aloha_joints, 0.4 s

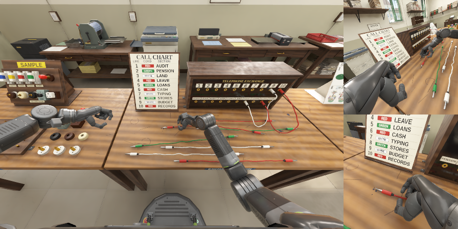R joints 25 12 -25 93 30 -63 32, 522 -39 32, -3 51 -86, 100 7 0, 7, tips 18 31 107, 18 63 108, 6 43 74, -10 40 66, -22 39 59. L joints 53 79 -67 94 144 -42 -52, 449 320 155, 1 -52 -85, -77 54 -34, 7, tips 18 -31 106, 18 -63 108, 7 -44 74, -10 -40 66, -22 -39 60. Torso joints 319. Base. Head 0 46. Camera 83 2 610, 68 0 -73, 0 -100 0
[0.932, 1.372, -1.166, 1.635, 2.514, -0.738, -0.900, 0.07, 0.018, -0.031, 0.106, 0.018, -0.063, 0.108, 0.007, -0.044, 0.074, -0.010, -0.040, 0.066, -0.022, -0.039, 0.060, 0.429, 0.210, -0.434, 1.626, 0.531, -1.105, 0.564, 0.07, 0.018, 0.031, 0.107, 0.018, 0.063, 0.108, 0.006, 0.043, 0.074, -0.010, 0.040, 0.066, -0.022, 0.039, 0.059, 0.319, 0.000, 0.000, 0.000, 0.001, 0.800]

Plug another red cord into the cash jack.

[0.933, 1.372, -1.166, 1.637, 2.513, -0.738, -0.899, 0.07, 0.018, -0.031, 0.107, 0.018, -0.063, 0.108, 0.006, -0.044, 0.075, -0.010, -0.040, 0.066, -0.021, -0.039, 0.060, 0.488, 0.219, -0.576, 1.509, 0.521, -0.979, 0.653, 0.08, 0.018, 0.031, 0.107, 0.018, 0.063, 0.108, 0.006, 0.044, 0.074, -0.010, 0.040, 0.066, -0.021, 0.039, 0.060, 0.319, 0.000, 0.000, 0.000, 0.002, 0.800]
